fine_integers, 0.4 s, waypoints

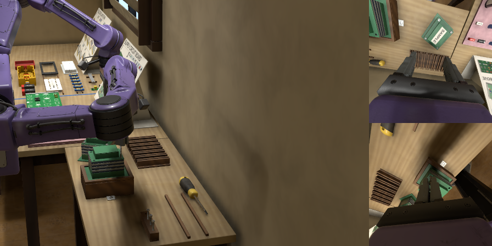R 425 -25 936, 0 0 -100, -72 -70 0, 8. L 436 225 975, 0 0 -100, 2 100 0, 68. Base. Camera 120 -1618 1591, 28 90 -35, 96 -29 2
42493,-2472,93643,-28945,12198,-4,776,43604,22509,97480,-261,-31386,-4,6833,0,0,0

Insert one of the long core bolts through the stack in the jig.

42506,-2465,93030,-28946,12193,-9,0,43597,22529,97474,-261,-31387,-4,6833,0,-5,0
